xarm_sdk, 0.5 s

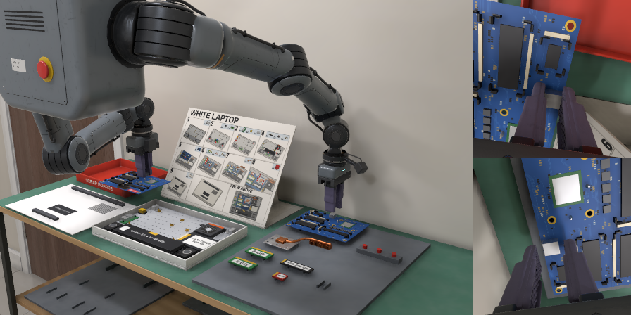R 625 -261 59, 0 0 -100, -100 -3 0, 27. L 452 324 85, 0 -1 -100, 100 1 0, 17. Base. Camera -691 -1025 671, 73 62 -30, 64 -77 -2
right.set_servo_cartesian([624.6, -260.9, 59.3, 179.9, 0.1, -88.4])
right.set_gripper_position(242)
left.set_servo_cartesian([452.2, 324.0, 84.6, -179.7, 0.5, 90.7])
left.set_gripper_position(156)
base.move(0.0, 0.0, 0.0)

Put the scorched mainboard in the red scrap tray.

right.set_servo_cartesian([624.7, -260.3, 59.2, 180.0, 0.1, -88.5])
left.set_servo_cartesian([497.7, 438.6, 85.9, -179.8, -0.1, 90.3])
left.set_gripper_position(4)
base.move(0.0, 0.1, 0.0)
